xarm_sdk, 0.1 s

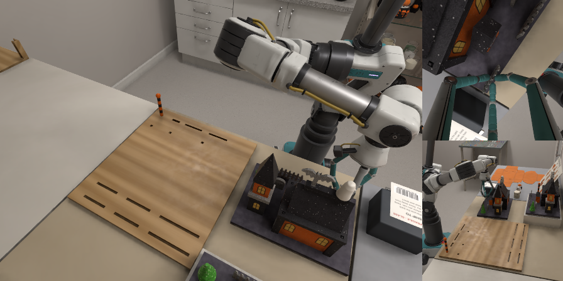R 500 -52 43, 5 -1 -100, -98 20 -6, 12, tips 0 -14 199, 10 6 198, -10 6 198. Base. Camera 944 -337 651, -66 -14 -74, -22 98 1
arm.set_servo_cartesian([500.2, -51.7, 43.0, -176.8, -0.2, -101.7])
arm.set_gripper_position(58)
arm.move_thumb(0.0, -13.7, 198.7)
arm.move_index(9.7, 6.2, 198.1)
arm.move_middle(-10.2, 6.2, 197.9)
base.move(0.0, 0.0, 0.0)

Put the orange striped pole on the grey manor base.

arm.set_servo_cartesian([500.2, -51.6, 43.1, -176.8, -0.2, -101.7])
arm.set_gripper_position(84)
arm.move_thumb(0.0, -15.0, 199.8)
arm.move_index(12.7, 7.2, 199.1)
arm.move_middle(-13.4, 7.9, 199.4)
